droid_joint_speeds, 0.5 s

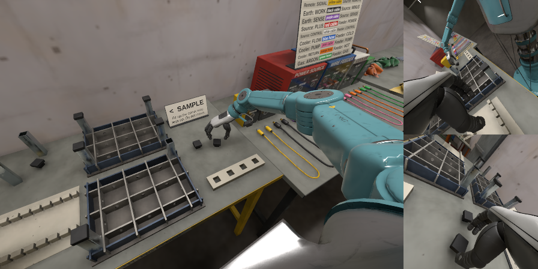R joints 73 48 -95 47 135 -51 -79, 548 -390 61, 0 0 -100, 58 82 0, 53, tips 15 13 124, 21 81 125, 4 81 125. L joints 111 60 -121 84 -41 65 97, 459 318 226, 0 0 -100, 0 100 0, 46, tips 15 -16 124, 21 -77 125, 4 -77 126. Torso joints 402. Base. Head -31 44. Camera 110 -42 612, 62 -37 -70, -51 -86 0

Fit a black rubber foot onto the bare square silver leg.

[-0.10, -0.10, 0.06, -0.17, 0.03, -0.02, -0.14, 0.44, 0.000, 0.000, 0.000, 0.000, 0.000, 0.000, 0.000, 0.000, 0.000, 0.00, 0.00, 0.00, 0.00, 0.00, 0.00, 0.00, 0.52, 0.000, 0.000, 0.000, 0.000, 0.000, 0.000, 0.000, 0.000, 0.000, 0.000, 0.000, 0.000, 0.000, 0.00, 0.00]
